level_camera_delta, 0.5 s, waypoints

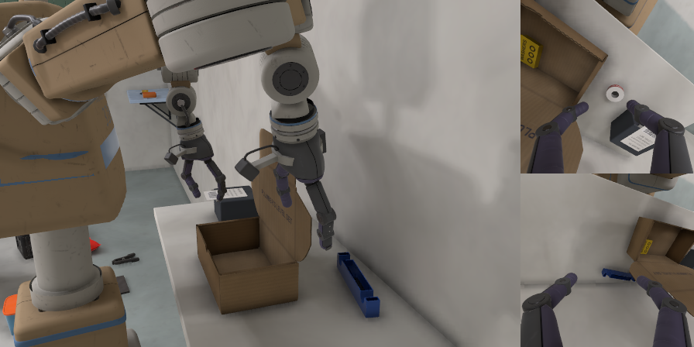R 61 257 627, 12 93 34, -45 -25 86, 89, tips 0 -54 146, 0 53 147. L -130 366 1054, 19 98 9, -80 11 59, 56, tips 0 37 146, 0 -36 146. Base. Camera 509, 0 29 96, 100 1 0

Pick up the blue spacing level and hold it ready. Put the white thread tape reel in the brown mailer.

R500500500500501500501t500500500i500500500 L500500500500500500501t500500500i500500500 B502495548
